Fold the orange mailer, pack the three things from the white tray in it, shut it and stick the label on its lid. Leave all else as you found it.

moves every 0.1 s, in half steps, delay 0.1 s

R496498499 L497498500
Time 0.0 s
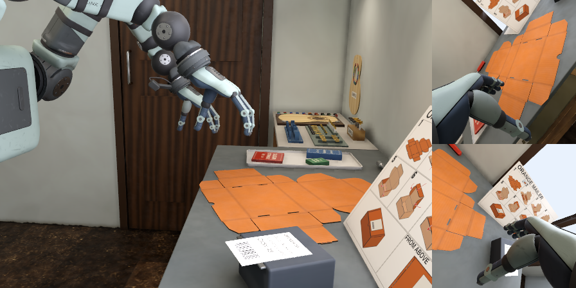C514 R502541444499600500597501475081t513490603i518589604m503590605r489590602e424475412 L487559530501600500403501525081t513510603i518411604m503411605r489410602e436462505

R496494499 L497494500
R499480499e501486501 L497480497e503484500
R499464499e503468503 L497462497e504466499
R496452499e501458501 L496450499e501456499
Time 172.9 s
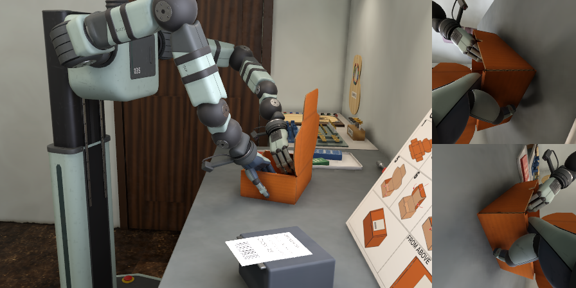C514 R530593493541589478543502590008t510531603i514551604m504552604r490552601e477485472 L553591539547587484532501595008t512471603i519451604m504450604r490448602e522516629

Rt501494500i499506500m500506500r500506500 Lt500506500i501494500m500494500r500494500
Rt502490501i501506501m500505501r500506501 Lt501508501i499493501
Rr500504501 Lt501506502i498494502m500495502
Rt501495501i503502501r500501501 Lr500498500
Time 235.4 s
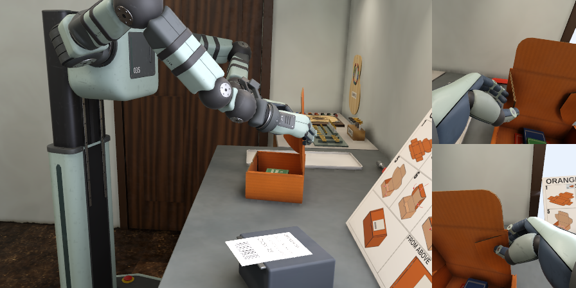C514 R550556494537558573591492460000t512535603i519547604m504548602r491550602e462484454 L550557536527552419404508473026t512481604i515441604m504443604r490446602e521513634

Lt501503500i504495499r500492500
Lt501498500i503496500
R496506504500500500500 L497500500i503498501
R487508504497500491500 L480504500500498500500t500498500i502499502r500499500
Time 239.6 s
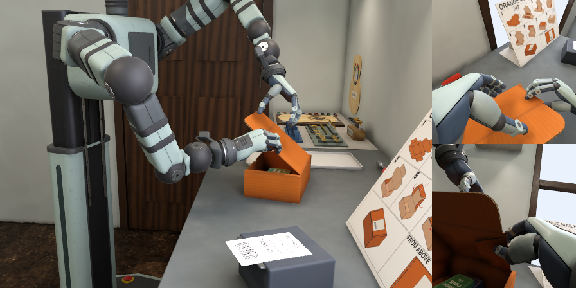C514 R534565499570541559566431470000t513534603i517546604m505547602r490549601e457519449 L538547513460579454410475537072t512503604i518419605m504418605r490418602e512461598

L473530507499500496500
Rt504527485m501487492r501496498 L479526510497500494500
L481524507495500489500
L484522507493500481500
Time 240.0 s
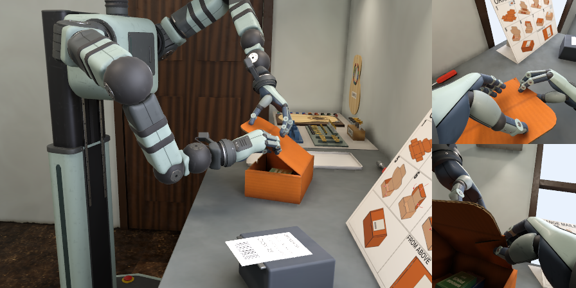C514 R533566499570542558566431470000t511533604i517544604m504547602r491549601e457519449 L533554513462580453409479537071t513503604i518419605m504418605r490418602e514463595

L487520507491500476500
Rt505530484i500491496r500496498 L491520506491500473500
L499524504491500473500t496499500
L506526503491500476500t495497501
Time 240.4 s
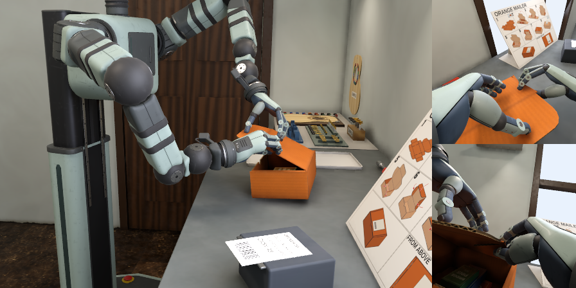C514 R533566499570542558566431470000t510532604i517542603m506546602r491551601e457519449 L532558513476582447407498538075t516506604i518419605m504418605r490418602e515465594

Rt508531483i500494497r500495498 L511528500492500480500t494495501
L516528499495500483500t493493501
L521524496497500491500t493491501
Rt509531483r500496498 L526522495501500501500t494490501
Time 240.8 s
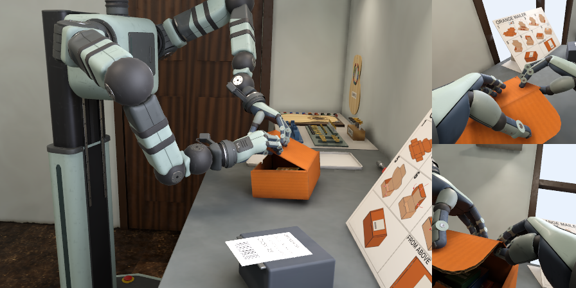C514 R534567499570542558566431470000t510532604i518542603m506546602r491551600e457519449 L534563513486581443408511538077t513508604i518419605m504418605r490418602e517471592

L527522493504498507500t496490501r499500500
L527520493505498511500t498490502
L518514499t499489502
Ri499491496m498488493r500499500 L508510503r497503501
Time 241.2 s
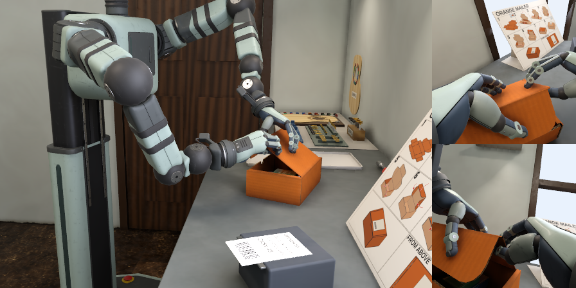C514 R534566499570542558566431470000t511533604i518544604m506546601r491549599e457519449 L540566511481582446408504538074t510506604i518419605m504418605r491416601e519475591

Lt500490501
Lt501490501r497504501
hold
Lt501492501r496505501
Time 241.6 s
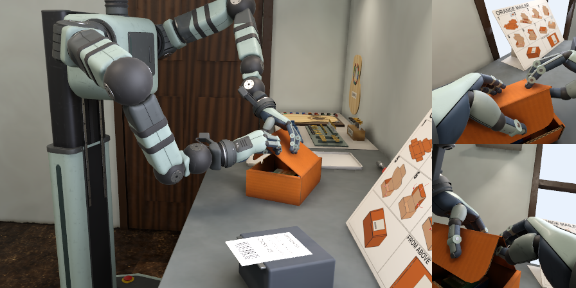C514 R534566499570541558566431470000t511533604i519544604m505546601r491549600e457519449 L540566511482582445408505538071t510502604i518419605m504418605r491415601e519475590

Rt509530483m500489494 Lt501493501r496506502
L501508504500500503500t502493501
Rm499488494 L510512502499510499500r495506502
R497498506m497487493e494504497 L517516500497520494500r495507502
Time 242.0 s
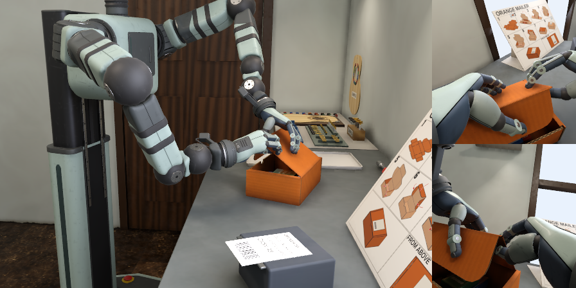C514 R534566499570541558566431469000t512533604i519544604m508546601r491549600e457519449 L540567510482582445408506539071t511502604i518419605m504418605r491416602e519475591

R496502507496498499500e490508496 L517518500496522493500t501493501r496506501
R493508507490498498500t510531483m500489494e490508496 L511520503496520493500
R490516507487496498500e492510497 L501520507494512491500
R486522505486496497500t511531482m502490494r499500501e492516500 L491520511493504490500t497493501r499505501
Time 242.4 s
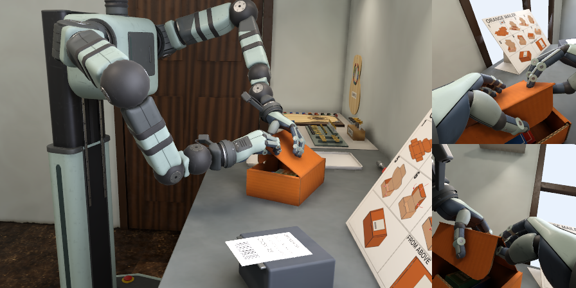C514 R533567500570543557565429474000t511533604i519544604m501547602r490548600e455520448 L542569510479581445416514552071t515502605i518419605m504418605r488418602e521480592

R486526505486498494500e487528501 L484518512493500490500t497494501r499506501
R484528507486500491500e486534503 L481516515493500490500t496494501
R487520507492500494500t509530483m502488494r500498500e493524504 L487510513t497495501r500509501
Re496510501 Lr500510501
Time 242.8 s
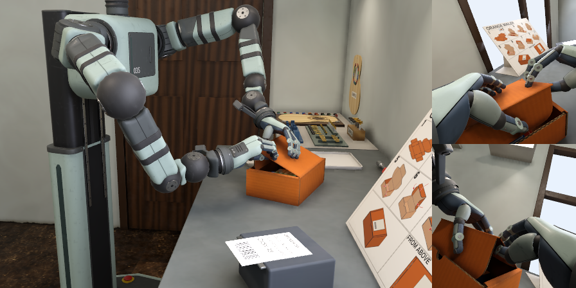C514 R531571500573544553560422482001t513533604i519545604m503548602r490549601e453526449 L540572512486579441418524552070t513502605i518419605m504418605r488414602e523484593

Rr501496499 L499502504501500501500r500511501
Lt498495500r501512501
R496506501499500501500t506524488i498491496m501490495r500497499
R496508501497506497500t502510497i499497499m500496499r500499500e494514503 Lr501513501
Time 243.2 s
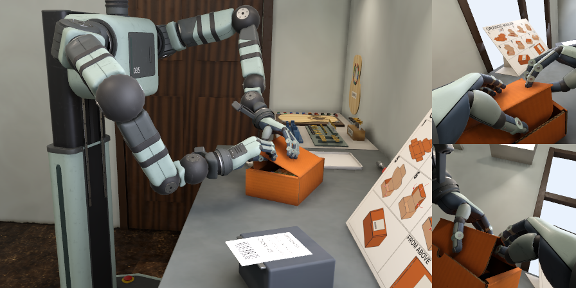C514 R531571500573543553559421482001t513533604i519545604m503548602r490549601e452527449 L539572512486579441418524552071t513502605i518419605m504418605r488415602e523485594

R494510503496514493500t500499500i500501500m499500500r499501500e487534507
R494510503494518491500m499501500e483544511 Lt498495500r500513501
R497510500493518490500t500501500i500499500e483544514
R496508499490516490500t501502500i500499500e487536513 Lr500513501
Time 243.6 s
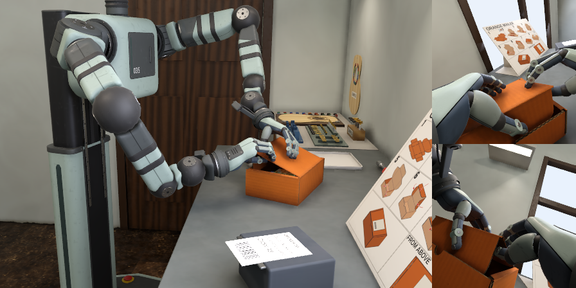C514 R531572501581540544552417479005t512530604i519547605m503549603r489550601e450533450 L539572512486580441418524552072t512503604i518419605m504418605r489417602e523485594

R496508499486512494500t501501499i500500499m500501500r500501500e491524508
R499506499479506501500t500497499i500504499m500506500r501505500e487504496
R497504497470502507500t500498499i499501499m500504501r500502500e483486483 Lt500494501r500513501
R496502496467496509500t500495499i499503500m500506501r500504500
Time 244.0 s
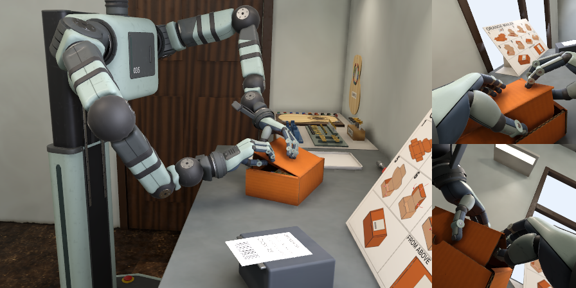C514 R531573500584543533549414487011t513528604i520551605m503553603r490553601e447538451 L539572512486579441418524552072t511503604i518419605m504418605r490418602e523485594

R497500497466492514500t500494499i499503500m500505501r500503500 Lr500513502
R497498497466490516500t500492499i498505499m500507501r500506501
R496498499466490516500t500494500i498505500 Lt501493501
R497498500466490514500t500497501i498505500m500504501
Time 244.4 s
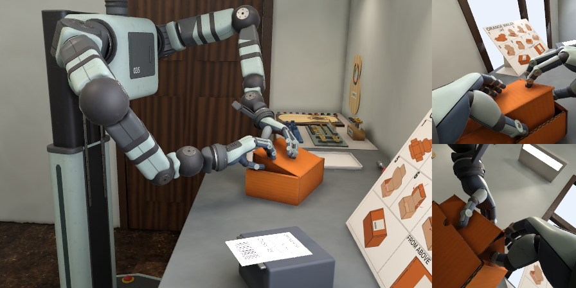C514 R530574499577558525557419513024t513521603i518557605m503560604r490558602e446528446 L540572512487579441418524551073t512504604i518419605m504418605r490418603e523485594

R497496500467488515500t500498501i499504500r500502500 Lt501493502r499512501
R499496499467490518500t500499501i500502500m500500501e497448486 Lr499511501
R499496499467490518500m500498500 Lt501492502
R497496500471490522500 Lr499511500
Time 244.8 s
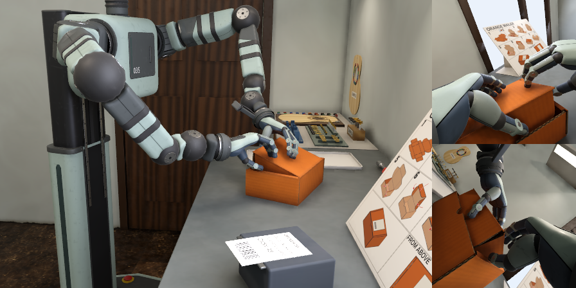C514 R529574498568572514564433537030t513519604i517561605m503562605r489560602e445517442 L540572512487579441418524551073t512504605i518419605m504418605r490419603e523485594

R496494501477492528500t500498500m501500500r500502500 L497500503t501492501
R494496503482494534500t500496500i500501500m500503500r500504500 L493484513
R493498504487496538500t500497500i501499500m500502500r500502500 L491464525501502501500
R491500506491500539500t500495500i501502500m500505500r500504500 L499450542506508500500r500506500
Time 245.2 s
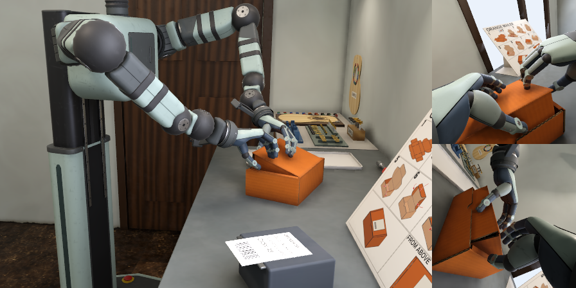C514 R528573497550586505574454550034t513517604i517565605m503562605r489563602e446503441 L538570514486580441418524552069t513500605i518419605m504418605r489426603e522483595

R491502506494500537500t500498500i501499500m500502500r500502500 L507448557511518500500t500500499r500493500
R491510506494498531500t500495500i501503500m500505500r500505500e525472517 L514452564517524500500t500505499r500490500
R491522506493498524500t500496500i501503500m500504500r500505500e528490517 L519458568520530498500t500504499i500503500m500501500r500502499
R491530506490498518500t500496500i501504500r500504500 L517470564520532495500t500500499i500506500m500505500r500510499e482466539
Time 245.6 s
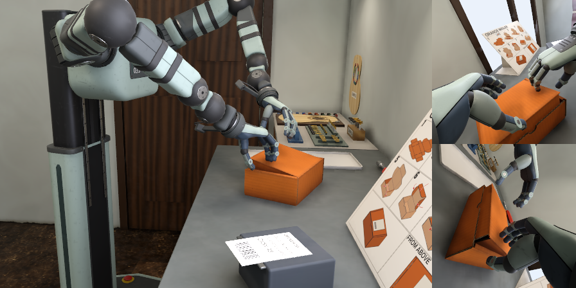C514 R526575498528596500582476552041t513513604i518567605m503566605r489567602e451492444 L540559526478585452426518565068t513499605i518419605m504418605r489422603e519471604

R494530506488496514500 L513480557517532492500t500494500i500509500m500508500
R497520506491496508500 L509488550516532490500t500491500i500511500m500511500r500505500
L506492547516532488500t500489500i500511500m500511500r500505500
L503498544517532486500t500489500i500506500m500511500
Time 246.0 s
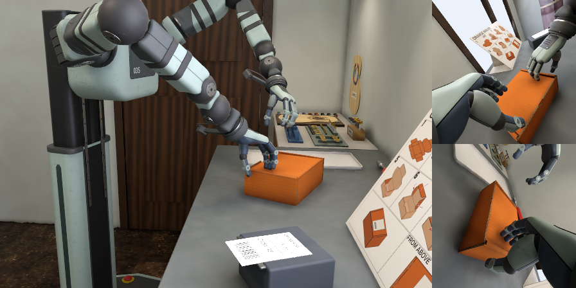C514 R525579499520598495582486555046t512510604i517570605m503569605r489569602e456491447 L543555539475592470446513583052t513494605i517430605m504428605r489433602e515464611

Ri501500501 L504500541516532488500t500496500i500505500m500505500
L504500541514530486500t500497500m500504500
L504502541514530486500i500502500m500501500
L505502543514532486500t500492499i500505500m500503500
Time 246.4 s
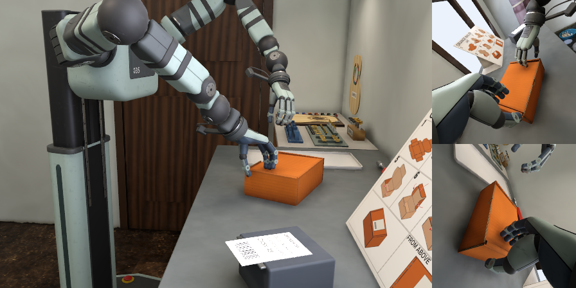C514 R525579499520598495582486555047t513510604i517569605m503569605r489569602e456491447 L544556549480597486468507594038t513487605i517436605m504435605r489436602e513461611

L504502541516530488500t500499500i500501500m500501500
L500500525511520492500t500495499i500503500m500502499
R497508500 L500498508t500502500i500498500m500499500
Lm500499500
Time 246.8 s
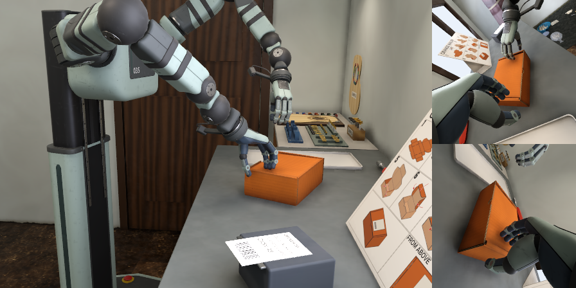C514 R525579499520598495582486555046t513510604i517569605m503569605r489569602e456491447 L545556556486599499486499599032t513482604i517439605m504438605r489436602e512459608

Ri502500500
R497504500
R489476500
R480440502
R479414501i500499500 L496498501
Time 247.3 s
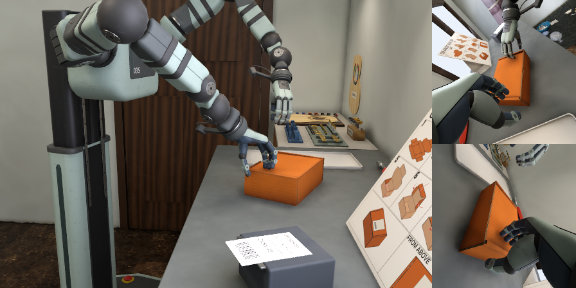C514 R524577499519598495582487555047t513510604i519570605m503569605r489569602e455490447 L545556556486599499485499599035t513484604i517437605m504436605r489436602e512459608

R476416501i499499500
R484444501
Ri499500500
hold
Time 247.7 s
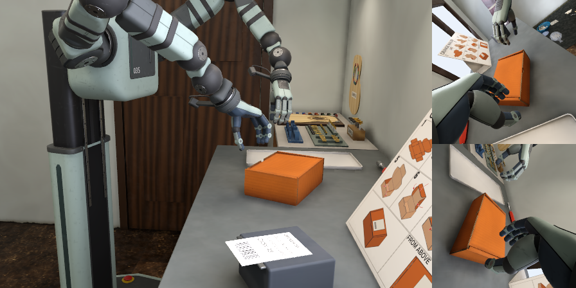C514 R520561499520598495582486555046t513510604i518569605m503569605r489569602e447479446 L545556556486599498485499599035t513484604i517437605m504436605r489436602e511458609

hold
hold
R496498501
R494496503
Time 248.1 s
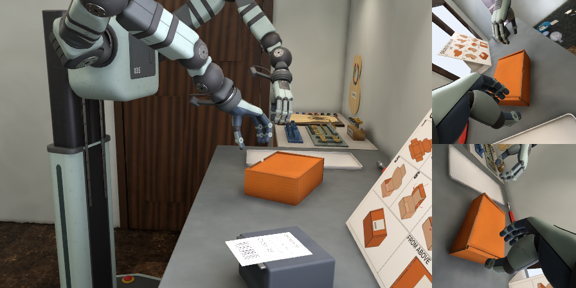C514 R521562499519598495582487555046t513510604i518569605m503569605r489569602e448479446 L545556556486599499485499599035t513484604i517437605m504436605r489436602e512459608

R493496501
hold
R496500501
hold
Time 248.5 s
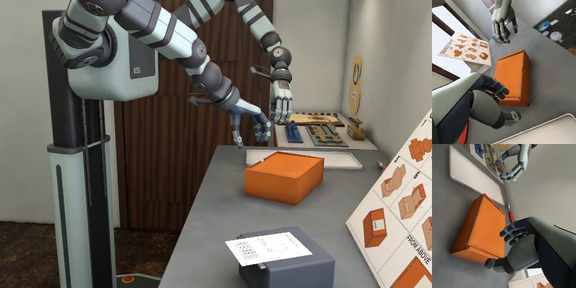C514 R520561499520598495582486555046t513510604i518569605m503569605r489569602e447479446 L545556556486599499485499599035t513484604i517437605m504436605r489436602e511459608

hold
R499498501
B501496499
B503487497
B506474495
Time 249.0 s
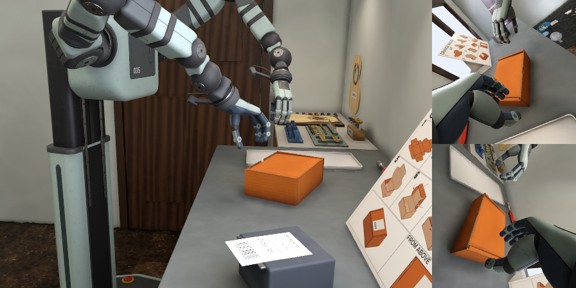C514 R520561498520598494582487555046t513510604i518569605m503569605r489569602e447479445 L545556555486599498486500599035t513484604i517437605m504436605r489436602e511459608

B509463493
B512453491
B513446490
B514441489
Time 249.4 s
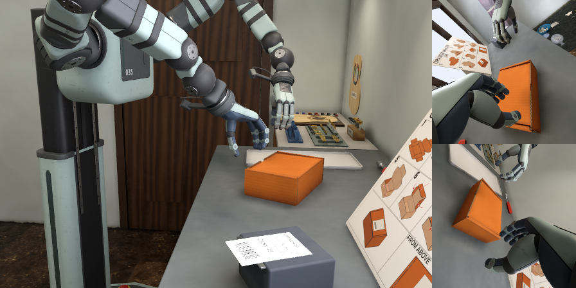C514 R516561477519598494584487553046t513510604i518569605m503569605r489569602e442479429 L542556533486599499488499599035t513484604i517437605m504436605r489436602e510459590

B514439489
B514439489
B513443489
B513448489
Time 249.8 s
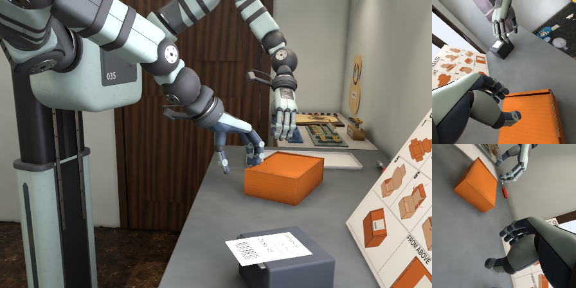C514 R509561447519598494585486550046t513510604i518569605m503569605r489569602e434479402 L537556502486599499491499600035t513484604i517437605m504436605r489436602e507459560

B511455491
B508465494
B506476496
B503488497
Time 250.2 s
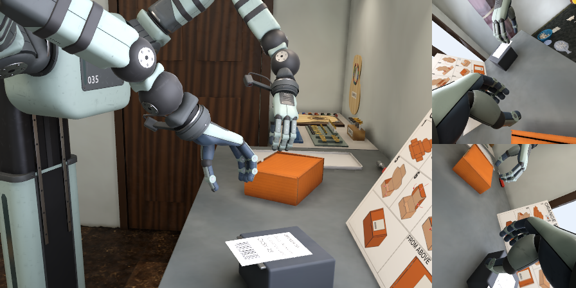C514 R504561425519598494587486548046t513510604i518569605m503569605r489569602e427478381 L533556480486599500494499600035t513484604i517437605m504436605r489436602e505458537

hold
hold
hold
hold
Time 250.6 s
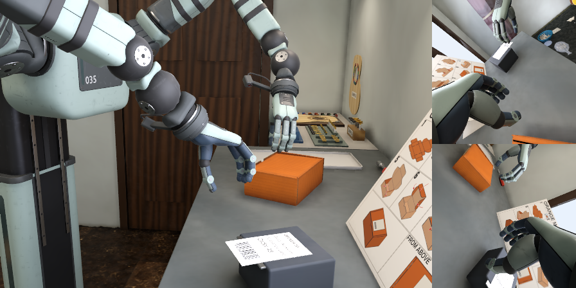C514 R503561425519598493587487548046t513510604i518569605m503569605r489569602e426478378 L533556479486599500494500600035t513484604i517437605m504436605r489436602e504458534

hold
hold
hold
hold
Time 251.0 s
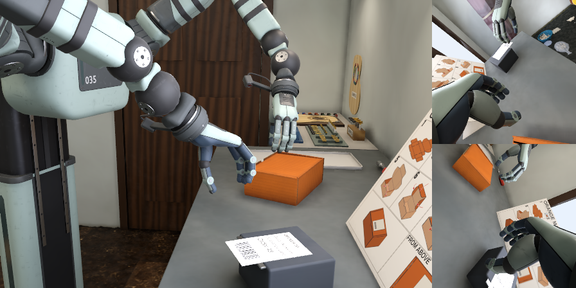C514 R503561424519598493587486548046t513510604i518569605m503569605r489569602e426479378 L533556478486599500494499600035t513484604i517437605m504436605r489436602e504459534

R492508474517498489500t500502500i500498500m500498500r500498500
R485520445534496481500t500505500i500495500m500495500r500495500
R479524429540496475500
R479524429540496472500t500505500i500495500m500495500r500495500
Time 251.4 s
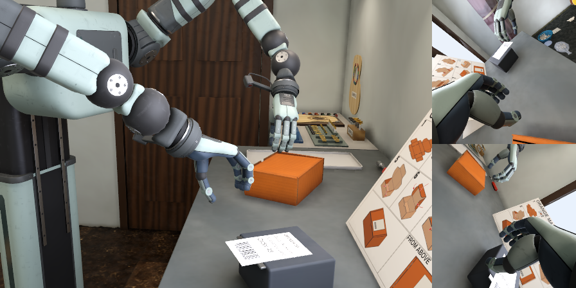C514 R502564417528596509584471546041t513512605i518566605m503566605r489567602e417486372 L533556479486599500494499600035t513484604i517437605m504436605r489436602e504459534

R483524433539496474500t500504500i500496500m500496500r500496500
R483526436539496477500t500508499i500495499m500498500
R483526436540496475500t499500500i500499500r500499500
R483524436540496475500t500503500i500498500m500499500r500499500
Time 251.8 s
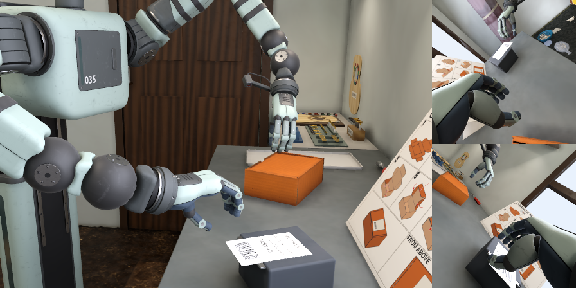C514 R498569403544582537575444535030t513519604i518560605m503562605r489562602e404501368 L533556478486599500494499600035t513484604i517437605m504436605r489436602e504459534

R484526437539496477500t500498500i500501500
R484524443536496477500
R488516470523498486500t500499500i500501500
R493506493509500494500
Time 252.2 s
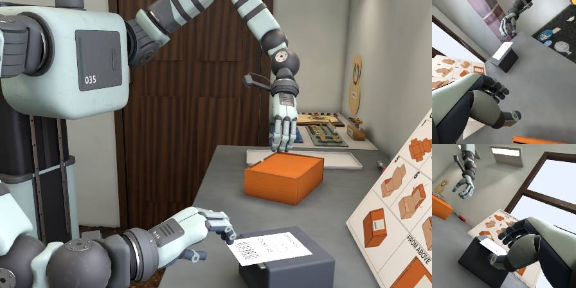C514 R495574390555560558563425518031t512518604i518561605m503561605r489561602e407519370 L533556478486599500494499600035t513484604i517437605m504436605r489436602e504459534

R500496503
R500498506500500500500
hold
R500498503
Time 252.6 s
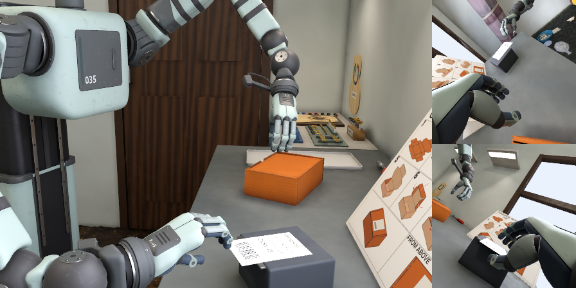C514 R495575389556558559562424517031t512517604i518561605m503561605r489561602e407523371 L533556478486599500494499600035t513484604i517437605m504436605r489436602e504459534

R514504506t500503500i500497500m500497500r500497500
R539516515500498500500i500499500m500499500
R555522519500496500500t501509498i500495499m500498499
R552514519t500501500i500498500m500499500
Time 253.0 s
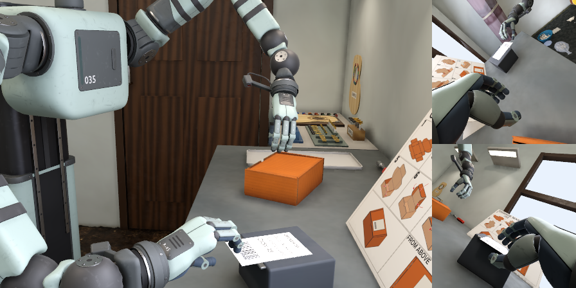C514 R501577391555558560562423517027t513520604i518560605m503559605r489559602e411526373 L533556478486599500494499600035t513484604i517437605m504436605r489436602e504459534

R534506512t500504500i500497500
R513500507t500497501i500501501m500500501
R500498503t500501500i500499500
Rt500498500i500501500m500499500
